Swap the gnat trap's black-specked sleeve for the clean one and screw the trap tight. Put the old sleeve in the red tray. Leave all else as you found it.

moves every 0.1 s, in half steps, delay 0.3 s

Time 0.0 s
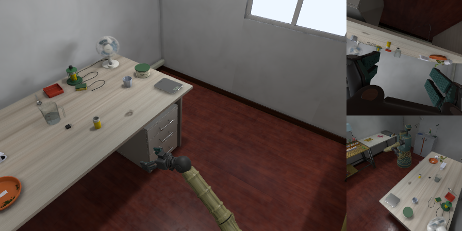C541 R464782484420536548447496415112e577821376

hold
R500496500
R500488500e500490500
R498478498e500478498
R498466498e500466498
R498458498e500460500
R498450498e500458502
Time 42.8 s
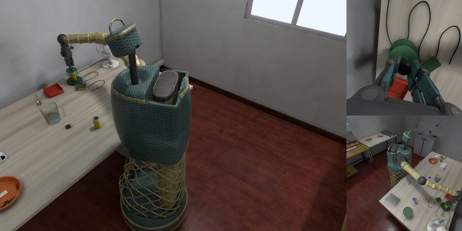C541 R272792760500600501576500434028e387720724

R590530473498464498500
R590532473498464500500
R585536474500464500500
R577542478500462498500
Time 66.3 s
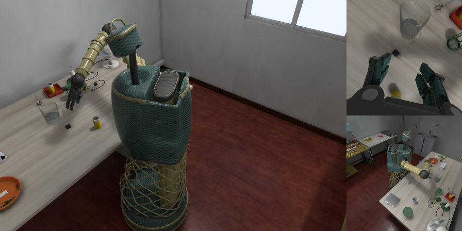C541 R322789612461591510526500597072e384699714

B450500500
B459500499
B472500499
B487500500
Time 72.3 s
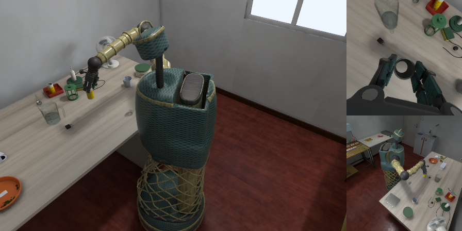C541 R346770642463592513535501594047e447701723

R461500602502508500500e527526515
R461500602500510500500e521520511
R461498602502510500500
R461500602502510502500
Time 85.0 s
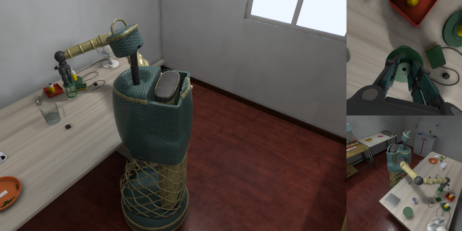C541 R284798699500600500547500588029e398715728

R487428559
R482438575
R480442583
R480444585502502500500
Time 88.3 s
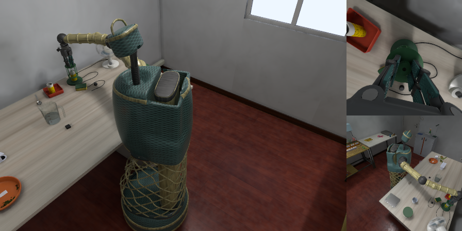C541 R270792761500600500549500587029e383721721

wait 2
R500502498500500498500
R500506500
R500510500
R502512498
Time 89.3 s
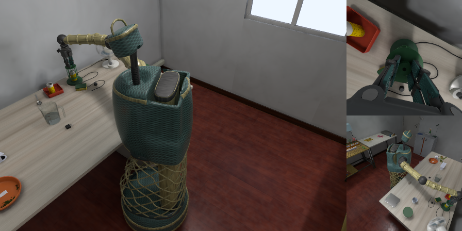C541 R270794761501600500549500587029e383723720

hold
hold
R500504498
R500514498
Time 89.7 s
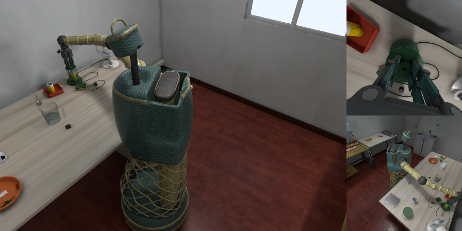C541 R270796761501600500549500587029e383723720

R500520498
R500522498
R500520498
R500516498
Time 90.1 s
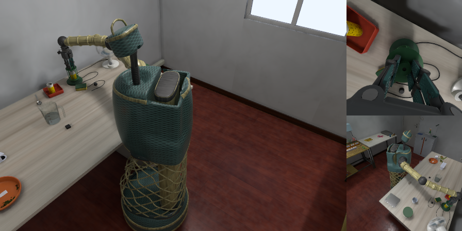C541 R270799761501600500549500587029e382724720

R500508498
hold
hold
R500502498500500500525
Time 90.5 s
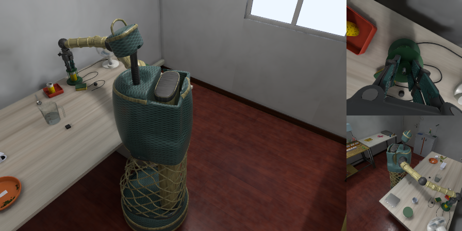C541 R270803761501600500549500587029e382726720

hold
hold
hold
hold
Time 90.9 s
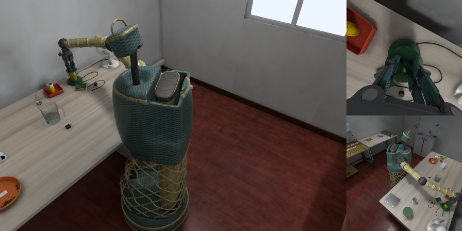C541 R270803761500600500549500587037e382726720

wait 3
R500490500
R502478500500498500500
R506464496500496500500
R512454493500496500503
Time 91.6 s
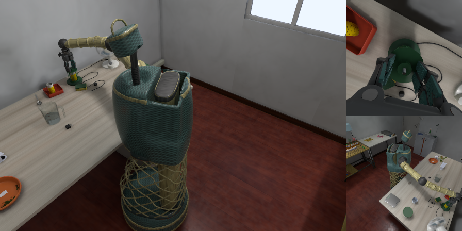C541 R270803761500600500549500587054e382726720

R531456490500494500500
R551468485500492500505
R577488478500492500500
R594504473500492500504
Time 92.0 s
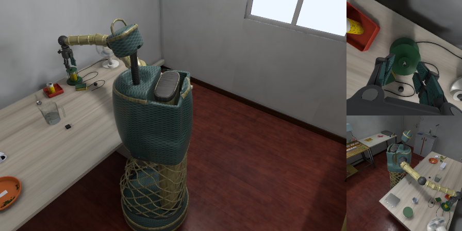C541 R272795760500600500546500589057e385723722

R602512469498492500500
R604516467498492500504
R606518467498492498500
R604518469498492498503
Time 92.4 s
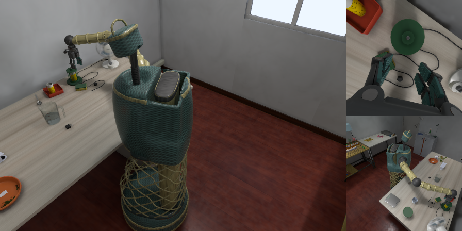C541 R290794755500600501540499591066e404719731

R594526473498492498500
R579540476498492498500
R555558483500490498500
R533572490500488500500
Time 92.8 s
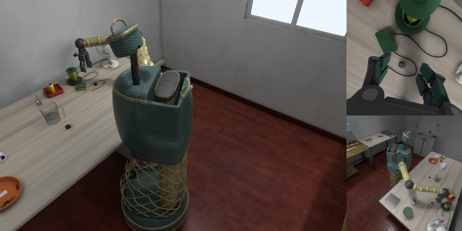C541 R312798749500600500535500594073e428722739

R514576495498490500500
R504570496498492500500e490522501
R500550498500494500500
R502532500500496500500
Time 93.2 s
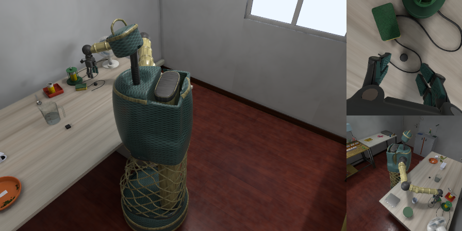C541 R322812746500600500527500596073e440728741

R502514498
hold
hold
hold
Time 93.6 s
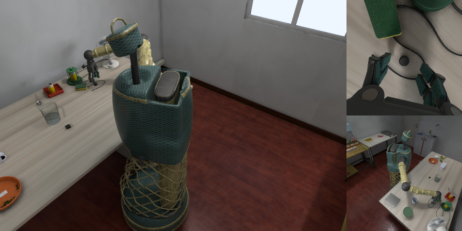C541 R323822746500600500523500597073e439731741

hold
hold
R498498500
hold
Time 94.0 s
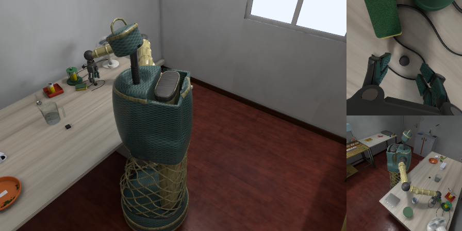C541 R323822745500600500523500597073e439731741

hold
hold
R500508498500500500491
R498518500500500500476
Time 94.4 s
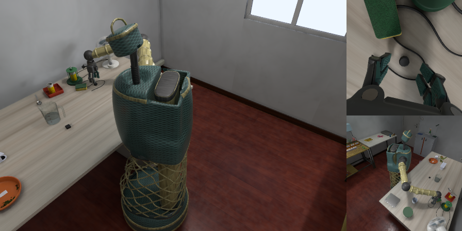C541 R323822746500600500523500597073e438731741

R498528500
R498534498502500500493
R500532498
R500526498
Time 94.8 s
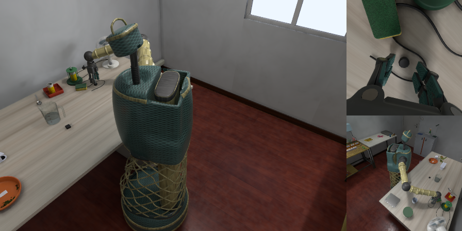C541 R322825746500600499523500597049e438731741

R500518498
R500514498
hold
hold
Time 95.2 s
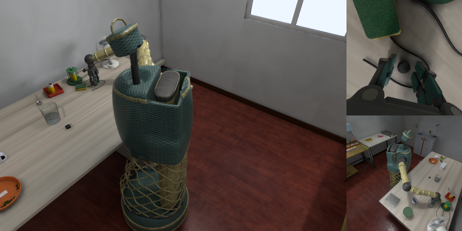C541 R322832746500600500523500597048e435732741

R500498498500500500460
R500498498500500500460
R500498500500500500460
R500498500500500500471
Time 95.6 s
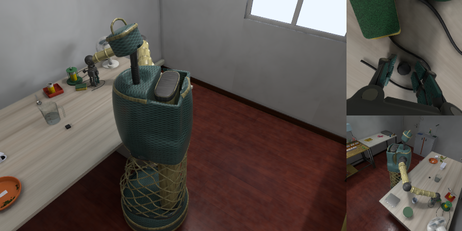C541 R322833746500600500523500597048e435732741

hold
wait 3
R500492498
R500480498
R502460498500502500500
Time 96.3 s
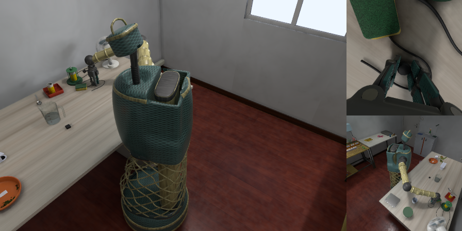C541 R322833746500600500523500597029e435732741

R502438498500506500500
R500416498500508500500
R498402498500510498500
R496398500500510498500
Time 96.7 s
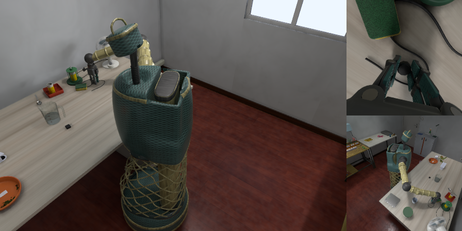C541 R322827746500600500525500597029e436732741

R490400501500510500500
R474412505500510500500
R453430510500510498500
R429450518500510498500
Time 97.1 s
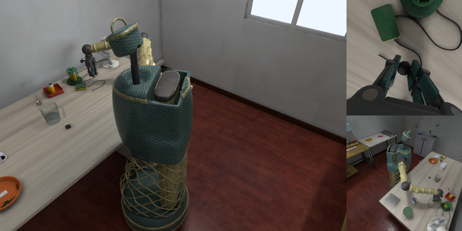C541 R322806746500600500532500595029e440728741

R413466524500510500500
R405474525502508500500e405482473
R405478525502508502500
R411486523502508502500
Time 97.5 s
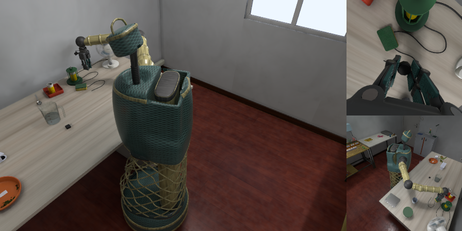C541 R310792749501600499539500592029e431721739

R417490522502506502500
R425496520502506500500
R431502518502506500500
R437508517502506502500
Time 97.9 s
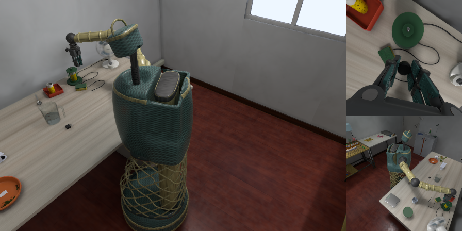C541 R290788755501600499544500590029e410718733

R447510517
R461510512502502502500
R474512507502502500500
R488510503502502500500
